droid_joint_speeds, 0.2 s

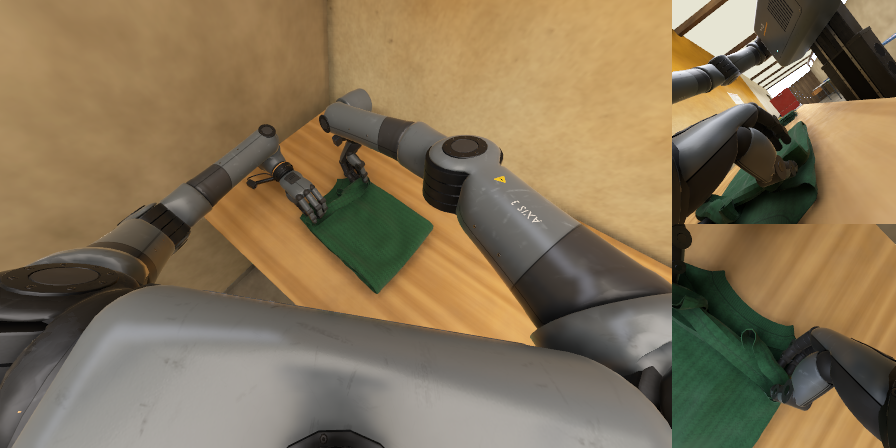R joints 79 2 -88 35 90 -79 -5, 591 6 47, -42 -57 -71, 42 57 -71, 25, tips 17 26 123, 25 68 124, 6 68 124, -14 67 121. L joints 30 38 -33 74 124 -103 -98, 429 131 51, -38 -52 -77, 45 62 -64, 26, tips 17 -26 123, 26 -69 124, 6 -68 125, -14 -67 121. Torso joints 686. Base. Head 9 62. Camera 114 10 621, 46 7 -88, 16 -99 0

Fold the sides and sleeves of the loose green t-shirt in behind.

[0.00, 0.13, 0.00, 0.25, -0.02, 0.05, 0.12, 0.75, 0.000, 0.000, 0.000, 0.000, 0.000, 0.000, 0.000, 0.000, 0.000, 0.000, 0.000, 0.000, -0.01, 0.01, 0.00, 0.03, -0.02, 0.01, -0.03, 0.92, 0.005, -0.079, -0.023, -0.005, 0.045, -0.012, 0.000, 0.025, -0.007, 0.003, 0.013, 0.001, 0.000, 0.000, 0.000, 0.00, 0.00, 0.00]
